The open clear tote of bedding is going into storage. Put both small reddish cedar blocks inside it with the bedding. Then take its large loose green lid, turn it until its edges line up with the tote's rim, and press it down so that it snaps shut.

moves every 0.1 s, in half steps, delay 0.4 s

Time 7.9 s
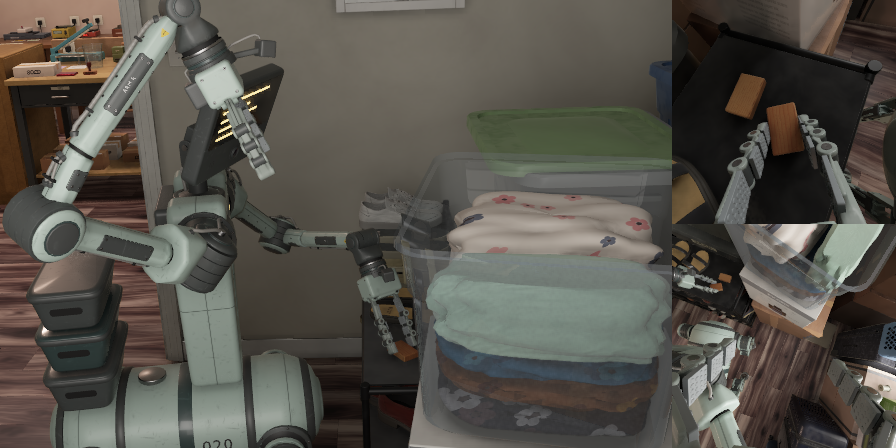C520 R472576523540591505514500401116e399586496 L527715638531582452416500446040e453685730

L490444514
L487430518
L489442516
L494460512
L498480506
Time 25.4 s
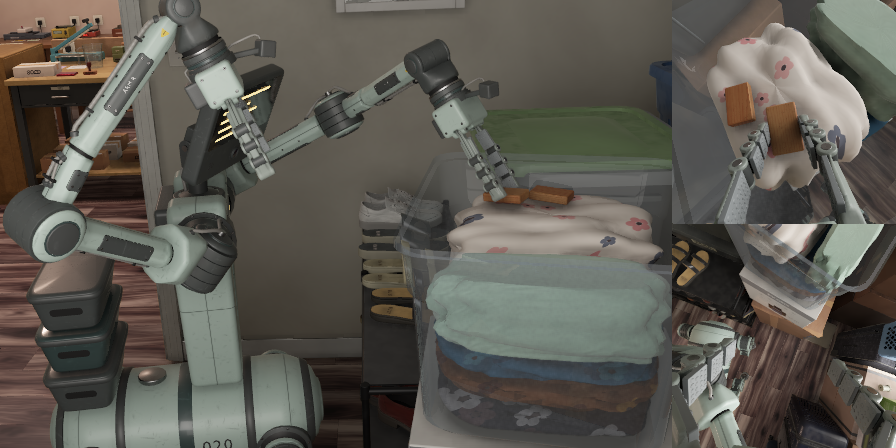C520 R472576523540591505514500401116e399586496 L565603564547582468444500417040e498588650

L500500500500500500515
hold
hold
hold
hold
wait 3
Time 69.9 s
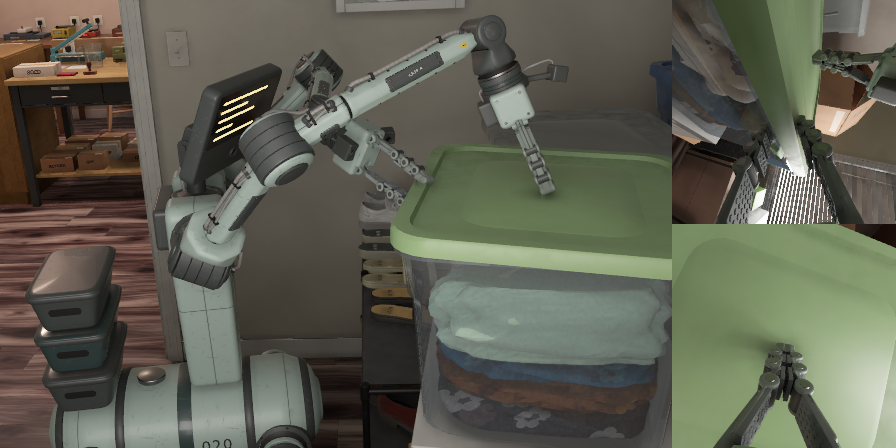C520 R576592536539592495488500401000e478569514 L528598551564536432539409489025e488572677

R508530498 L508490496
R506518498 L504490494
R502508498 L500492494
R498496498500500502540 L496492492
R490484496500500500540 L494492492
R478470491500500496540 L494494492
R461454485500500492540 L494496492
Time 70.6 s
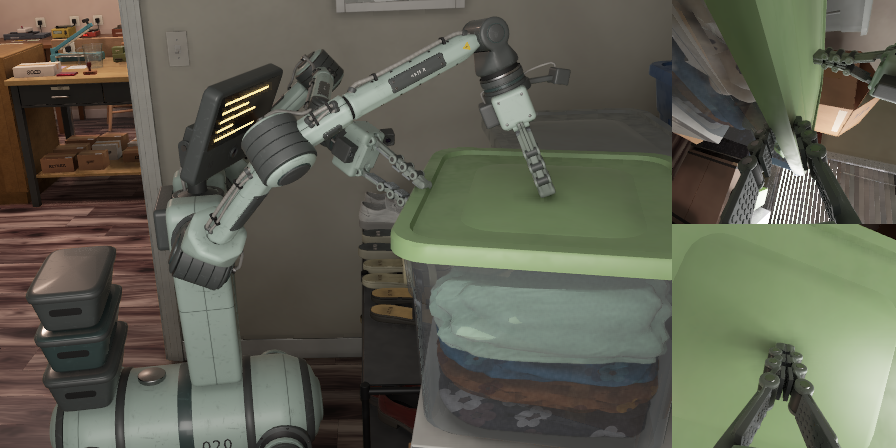C520 R576592536538592495488500401000e478569515 L528597551564536432539409489025e488571677

R445442480498500488540 L496494494
R437436478498500486540 L496492494
R435436476498502488540
R437438476498500488540
R441440478498500488529
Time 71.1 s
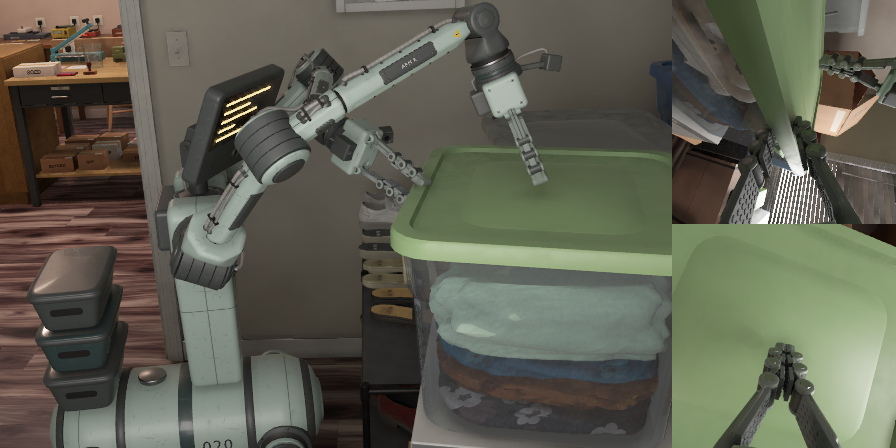C520 R569583534541591495488500401008e471567511 L527597550565535432538408489024e487571677

R453454482498500492500
R468472489498500496500
R486488494500500498500
hold
hold
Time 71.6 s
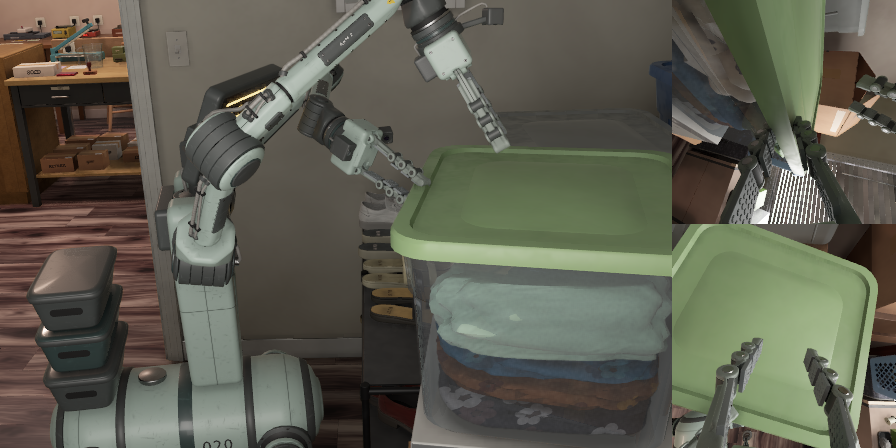C520 R551565527553584493488500401070e457566505 L527597550565535432538408489024e487571676

hold
hold
hold
R498500502
hold
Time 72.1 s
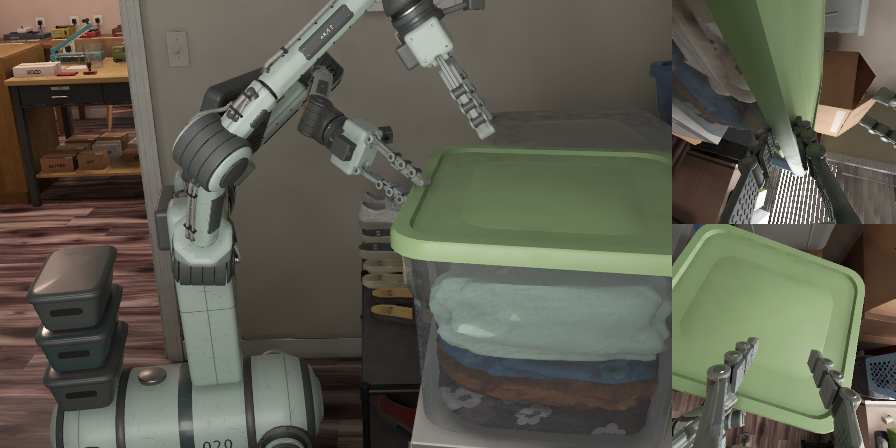C520 R550564526554584493488500401070e456566505 L527597550565535432538408489024e487570676

hold
hold
L496498498
L496500498498502502535
R498500500 L498502498
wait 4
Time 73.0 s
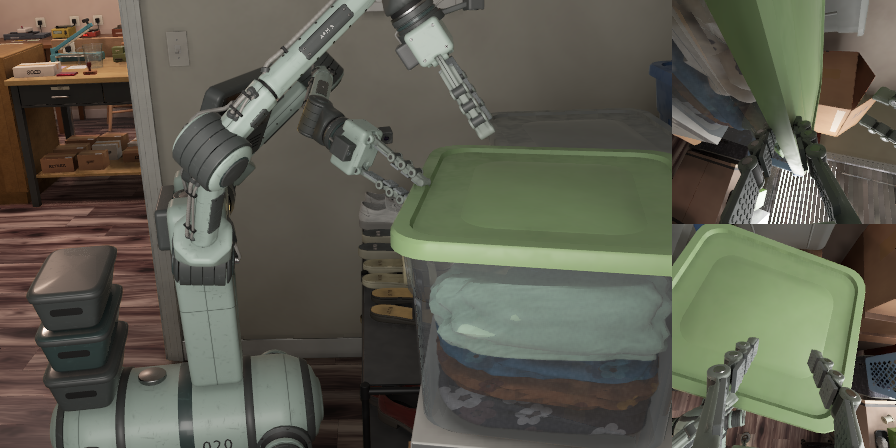C520 R549563527554584493488500401070e456566505 L527597550565535432538408489024e487571677

hold
hold
L498500502
L490498510
L479496521
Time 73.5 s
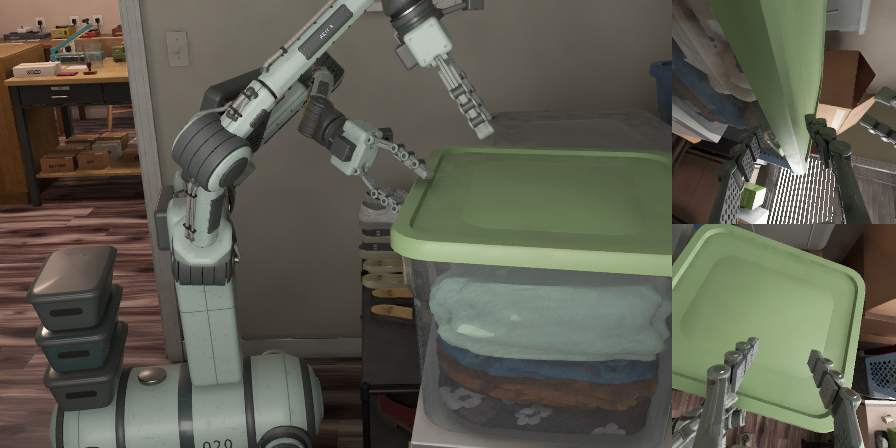C520 R549564527554584493488500401070e456566505 L527597550564535432539408490060e488571677

L469492535
L458490545
L452490548e472484547
L454490548
L465492539
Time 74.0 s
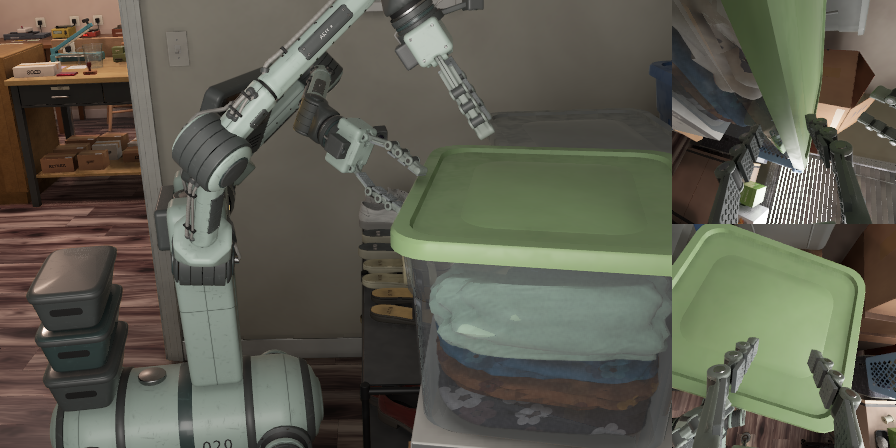C520 R549564527554584493488500401070e456566505 L523596554564535432539408490060e486570681

L477494525
L488498512
hold
hold
hold
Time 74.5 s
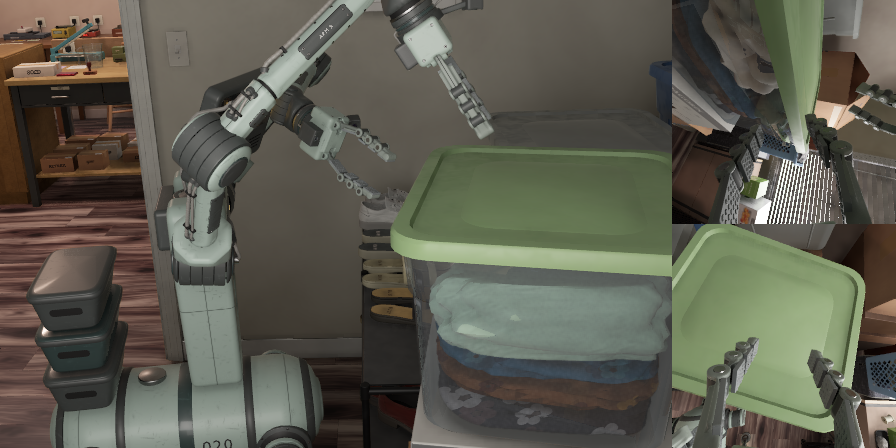C520 R549563527554584493488500401070e456566505 L512593566564535431539408490060e480568692

hold
hold
hold
hold
hold
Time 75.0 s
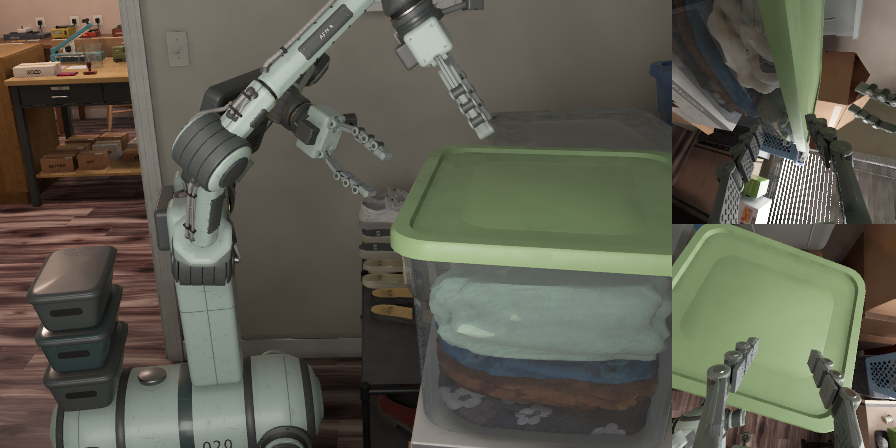C520 R549564527554584493488500401070e456566505 L511594566564535432539409490060e480567693

hold
hold
hold
hold
hold
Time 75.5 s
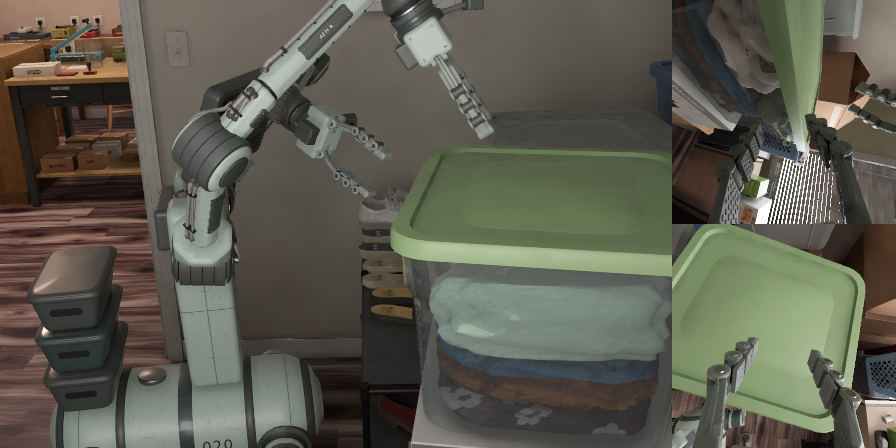C520 R549564527554584493488500401070e456566505 L511594566564535432539409490060e480567693

done
